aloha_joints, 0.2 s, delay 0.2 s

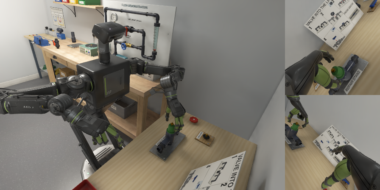R joints 62 102 -47 132 92 -41 15, 403 -316 222, 32 14 -94, 86 37 35, 96, tips 15 -12 123, 24 105 124, 6 106 125, -10 40 66, -21 39 59. L joints 88 31 -78 108 62 -80 55, 499 34 149, -1 0 -100, -93 37 1, 69, tips 15 -5 124, 24 -89 125, 6 -88 125, -10 -40 66, -22 -39 60. Torso joints 394. Base. Camera 773 -592 713, -52 68 -51, 77 63 5
[1.536, 0.535, -1.355, 1.879, 1.080, -1.392, 0.957, 0.71, 0.015, -0.005, 0.124, 0.024, -0.089, 0.125, 0.006, -0.088, 0.125, -0.010, -0.040, 0.066, -0.022, -0.039, 0.060, 1.078, 1.782, -0.826, 2.300, 1.600, -0.717, 0.258, 1.00, 0.015, -0.012, 0.123, 0.024, 0.105, 0.124, 0.006, 0.106, 0.125, -0.010, 0.040, 0.066, -0.021, 0.039, 0.059, 0.394, 0.000, 0.000, 0.000]

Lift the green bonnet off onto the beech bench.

[1.494, 0.541, -1.375, 1.890, 1.028, -1.363, 0.971, 0.71, 0.015, -0.005, 0.124, 0.024, -0.089, 0.125, 0.006, -0.088, 0.125, -0.010, -0.040, 0.065, -0.021, -0.039, 0.059, 1.078, 1.783, -0.828, 2.299, 1.602, -0.715, 0.255, 1.00, 0.015, -0.012, 0.123, 0.023, 0.106, 0.124, 0.006, 0.106, 0.125, -0.010, 0.040, 0.066, -0.021, 0.040, 0.059, 0.394, 0.000, 0.000, 0.000]
